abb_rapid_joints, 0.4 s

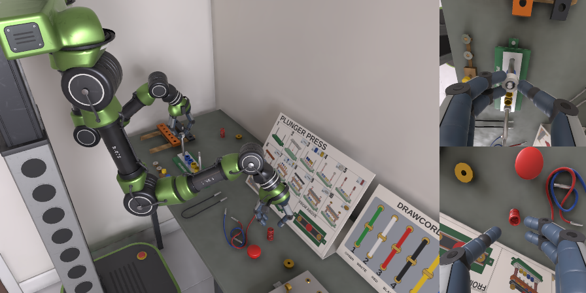R joints 29 4 113 -14 -79 -160, 461 -465 860, 0 0 -100, -62 78 0, 32, tips 0 -25 145, 12 24 147, -12 24 146. L joints -29 -5 133 -16 -92 -156, 408 66 917, -1 -5 -100, 100 0 -1, 14, tips 0 15 144, 12 -17 145, -12 -15 145. Torso joints 594. Base. Camera -43 -1072 1679, 39 72 -57, 87 -50 -4
T_ROB_R: MoveAbsJ [29.3,3.6,113.0,-14.4,-78.9,-159.8], vmax, fine, tool0;
T_ROB_R: g_MoveTo 31.6;
T_ROB_R: Set_thumb [0.0,-24.7,144.9];
T_ROB_R: Set_index [11.5,23.9,146.8];
T_ROB_R: Set_middle [-11.5,24.1,146.4];
T_ROB_L: MoveAbsJ [-29.0,-5.2,133.4,-15.9,-91.7,-155.7], vmax, fine, tool0;
T_ROB_L: g_MoveTo 13.5;
T_ROB_L: Set_thumb [0.0,14.6,144.1];
T_ROB_L: Set_index [11.5,-16.9,145.5];
T_ROB_L: Set_middle [-11.5,-15.0,145.3];
Set_torso [594.0];
Set_base [0.0,0.0,0.0];

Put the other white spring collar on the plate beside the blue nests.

T_ROB_R: g_MoveTo 31.3;
T_ROB_R: Set_index [11.5,24.0,146.9];
T_ROB_R: Set_middle [-11.5,23.5,146.4];
T_ROB_L: MoveAbsJ [-29.0,-9.5,127.3,-16.1,-81.5,-152.7], vmax, fine, tool0;
T_ROB_L: g_MoveTo 0.0;
T_ROB_L: Set_thumb [0.0,2.9,139.4];
T_ROB_L: Set_index [11.5,-3.9,140.5];
T_ROB_L: Set_middle [-11.5,-5.6,141.7];
Set_base [0.2,0.0,0.0];
